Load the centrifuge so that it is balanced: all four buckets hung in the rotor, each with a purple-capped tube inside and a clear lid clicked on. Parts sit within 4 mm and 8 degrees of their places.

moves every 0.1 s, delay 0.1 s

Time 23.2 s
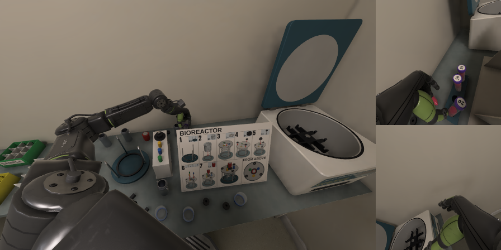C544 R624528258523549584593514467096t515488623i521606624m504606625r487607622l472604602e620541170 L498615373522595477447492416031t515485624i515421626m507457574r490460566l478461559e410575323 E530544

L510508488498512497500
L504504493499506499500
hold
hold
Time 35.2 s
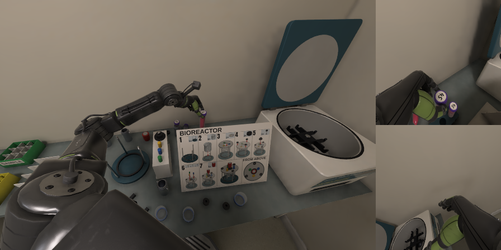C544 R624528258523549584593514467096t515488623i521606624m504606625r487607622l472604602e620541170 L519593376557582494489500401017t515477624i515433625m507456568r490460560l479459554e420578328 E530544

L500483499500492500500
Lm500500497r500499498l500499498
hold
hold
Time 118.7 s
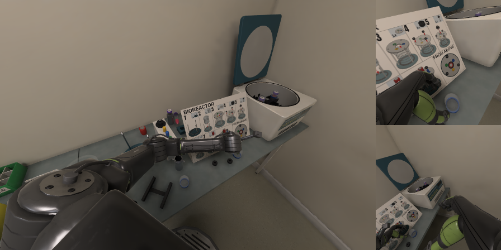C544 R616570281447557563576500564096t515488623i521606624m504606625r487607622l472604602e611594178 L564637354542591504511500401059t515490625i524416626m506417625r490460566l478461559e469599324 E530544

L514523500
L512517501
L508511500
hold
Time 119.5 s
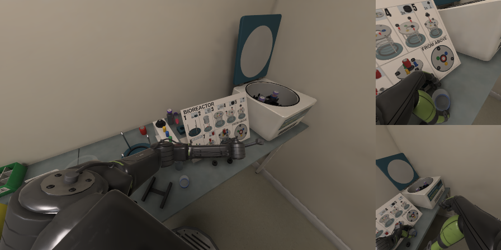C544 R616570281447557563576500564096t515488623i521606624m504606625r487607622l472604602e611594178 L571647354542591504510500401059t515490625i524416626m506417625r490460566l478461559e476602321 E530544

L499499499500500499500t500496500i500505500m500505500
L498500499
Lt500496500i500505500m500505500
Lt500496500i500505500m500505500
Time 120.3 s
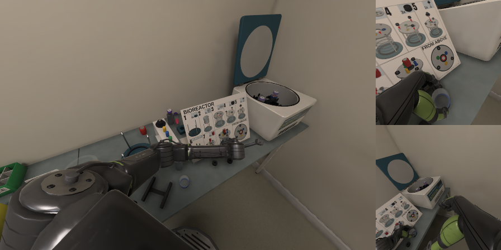C544 R616570281447557563576500564096t515488623i521606624m504606625r487607622l472604602e611594178 L571647354542590504510500401042t515483625i524426626m506426626r490460566l478461559e476602320 E530544

Lt500499500i500501500m500501500
Lt500490498i499504499m500503498r500500499l501500499
Lt501482496i499507498m500507497r500500497l501500497
Lt502477494i498511497m499510496
Lt502479495r500500497l501500497
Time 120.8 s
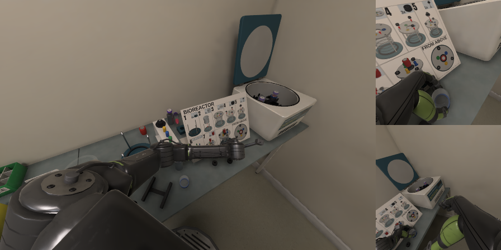C544 R616570281447557563576500564096t515488623i521606624m504606625r487607622l472604602e611594178 L571647354542590504510500401039t515482625i524428626m506428625r490460566l479461559e476602320 E530544

Lt501478495i499512497m500512497r500500497l501499497
L498497500r500500497
L496485501r500500497l500500498
L492471503r500500497l500500498
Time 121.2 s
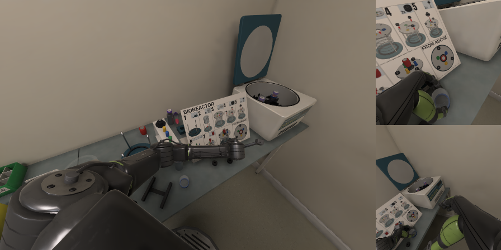C544 R616570281447557563576500564096t515488623i521606624m504606625r487607622l472604602e611594178 L570647354542590504510500401037t515481624i524429625m507428625r490460561l479460555e476602320 E530544

L483459507500499500500e488486515
L475451511e482482518
L469446513500498500500t502478495r500499498l500499499e478481518
L467445514500498500500e478480517
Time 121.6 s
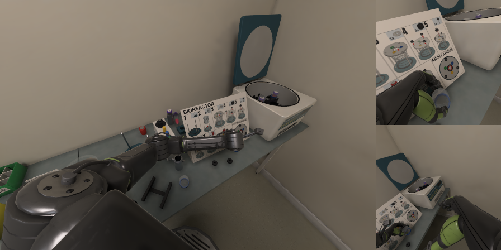C544 R616570281447557563576500564096t515488623i521606624m504606625r487607622l472604602e611594178 L564631357542590505512500401037t515481624i525429625m507428625r491460558l479460553e470597326 E530544

L466446515500498500500e479479516
L465446515500498500500r499499499l500499499e479477515
L464447516500498500500e479476514
L464447517500497500500e480476512
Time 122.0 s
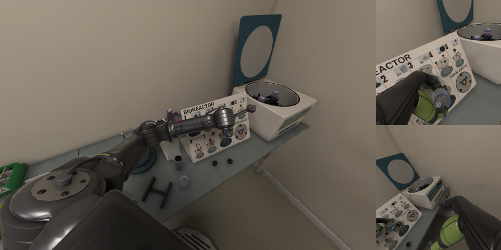C544 R616570281447557563576500564096t515488623i521606624m504606625r487607622l472604602e611594178 L550608364542590507515500401037t515481624i525429625m507428625r490459557l479459552e460588333 E530544

L462449518500496500500r500498499e481475510
L461451519500496500500
L459453521500494500500
L457457524499492500500
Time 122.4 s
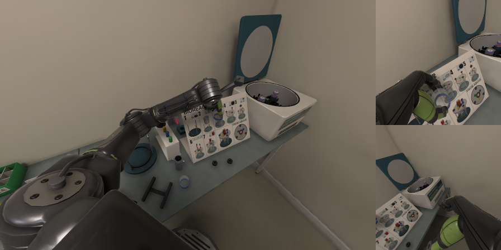C544 R616571281447557563576500564096t515488623i521606624m504606625r487607622l472604602e611594178 L535586372542590509520500402037t515481624i525429625m507428625r490458556l478459551e451578337 E530544

L454466528499490500500
L452477531500488500500
L451493533500485500500e473493497
L451509534500483500500e474497495
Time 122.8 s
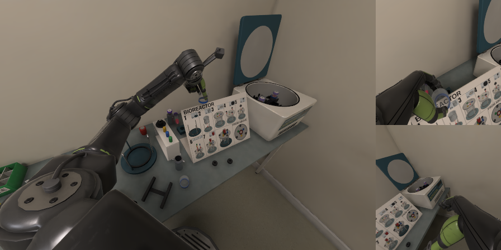C544 R617571281447557563576500564096t515488623i521606624m504606625r487607622l472604602e611594178 L515572384540590514534499406037t515481624i525429625m507428625r490457556l478459551e442570338 E530544

L452523532500483500500
L453530529500484500500
L455535526500485500500
L455537524501485500500
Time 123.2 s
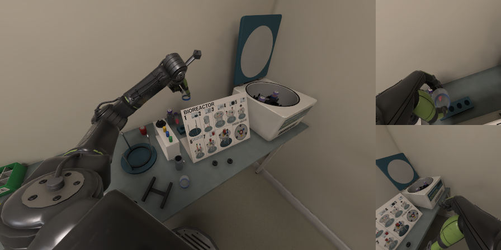C544 R617570281447557563576500564096t515488623i521606624m504606625r487607622l472604602e611594178 L497578396537590522554499416037t515481624i525429625m507428625r490457556l478459551e431572335 E530544

L456538523501486500500
L457538522500486500500e483506490
L458539523500486500500
L459537523500487500500
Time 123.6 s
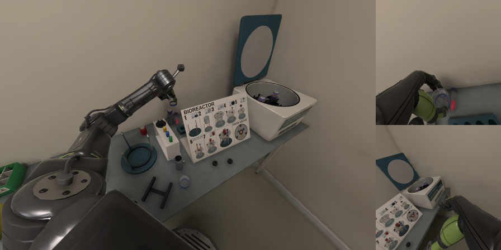C544 R617570281447557563576500564096t515488623i521606624m504606625r487607622l472604602e612594178 L478595407531590530570499429037t515481624i525429625m507428625r490457556l478459551e422576330 E530544

L466532519500490501500
L475523513500492501500
L487511506
L496502501501498500500t503478495m499512496
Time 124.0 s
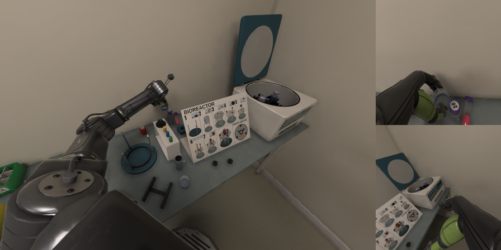C544 R617570281447557563576500564096t515488623i521606624m504606625r487607622l472604602e612594178 L461610416525591534581500442037t515481624i525429625m507428625r490457556l478459551e421579328 E530544

L500498499
hold
hold
hold
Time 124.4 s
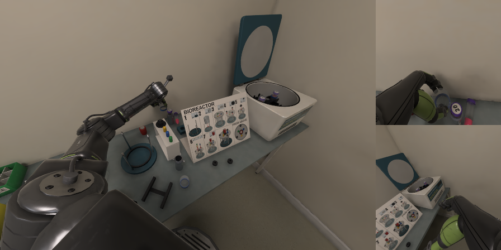C544 R617570281447557563576500564096t515488623i521606624m504606625r487607622l472604602e612594178 L459612417524591535583500445037t516481624i525429625m506429625r490457556l478459551e421579328 E530544

hold
L501499498
hold
L500499499
hold
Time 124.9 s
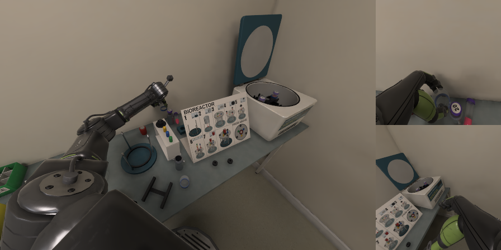C544 R617570281447557563576500564096t515488623i521606624m504606625r487607622l472604602e612594178 L460612417524591535583500445037t517481624i524429625m506429625r490457556l478459551e421579328 E530544

hold
L509500503
L518502507500501500500t500478495
L521507509
L517511508
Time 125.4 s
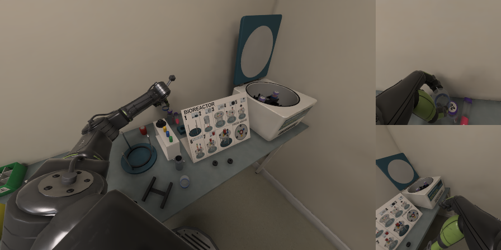C544 R617570281447557563576500564096t515488623i521606624m504606625r487607622l472604602e612594178 L463612419524590535583500444037t517481624i524429625m506429625r490457556l478459551e425580329 E530544

L510515503
L502516500
L499516499
L499516499
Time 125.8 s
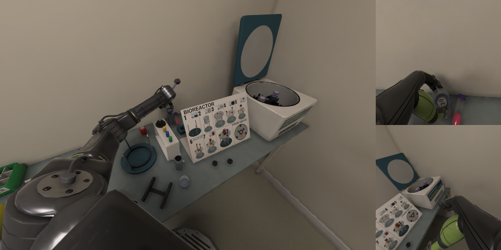C544 R617570281447557563576500564096t515488623i521606624m504606625r487607622l472604602e611594178 L468619421524591535583500444037t516481624i524429625m506429625r490457556l478459551e430583330 E530544

L499516499
L500515499
L500508499e501501500
Le500498501
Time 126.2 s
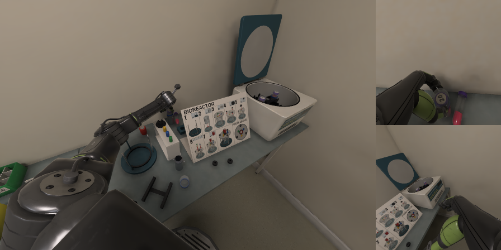C544 R617570281447557563576500564096t515488623i521606624m504606625r487607622l472604602e612594178 L468626421524591535583500444037t516481624i524429625m506429625r490457556l478459551e431586329 E530544

L499501499
hold
hold
Lt501473493i498513497m500513496
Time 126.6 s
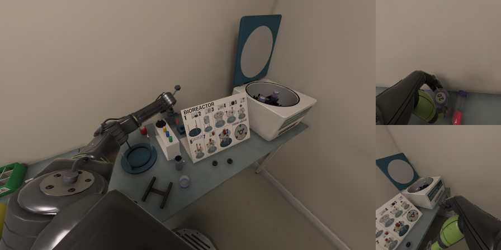C544 R617570281447557563576500564096t515488623i521606624m504606625r487607622l472604602e611594178 L468627421524591535583500444037t516481624i524429625m506429625r490457556l478459551e430585330 E530544

L499504499t502469491i497515496m500515495
L499507499t502468491i497516496
L499509499m499515495
L499512499i498516496
L499515499
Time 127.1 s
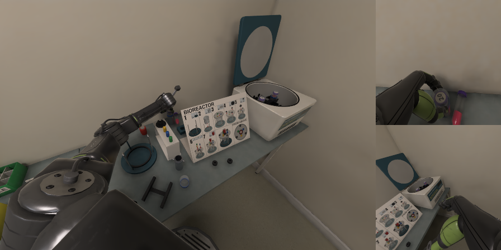C543 R617571281447557563576500564096t515488623i521606624m504606625r487607622l472604602e611594179 L468627422524590536583500444036t516481624i524430625m507429625r490457556l478459551e430586330 E530544

L499517499
L499519500
L500521500
hold
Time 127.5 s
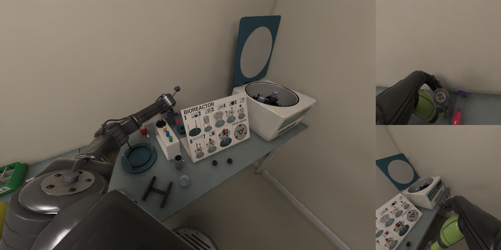C543 R617570281447557563576500564096t515488623i521606624m504606625r487607622l472604602e611594180 L468628423525590537583501444036t517481624i524430625m506430624r490457556l478459551e430586331 E530544

hold
hold
L500504500t500470491i498514496m499513496
L500489499t500473493i498513497m499511497
